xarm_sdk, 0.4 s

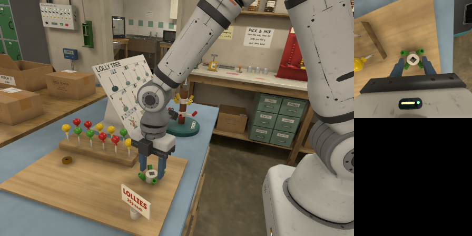R 493 42 43, 1 0 -100, -98 19 -1, 49. Base. Camera 322 466 421, 23 -88 -42, -95 -29 8
arm.set_servo_cartesian([492.8, 42.3, 43.5, -179.6, 0.2, -101.1])
arm.set_gripper_position(376)
base.move(0.0, 0.0, 0.0)

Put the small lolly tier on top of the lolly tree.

arm.set_servo_cartesian([492.0, 41.7, 32.9, -179.5, 0.3, -101.1])
base.move(0.1, 0.0, 0.0)
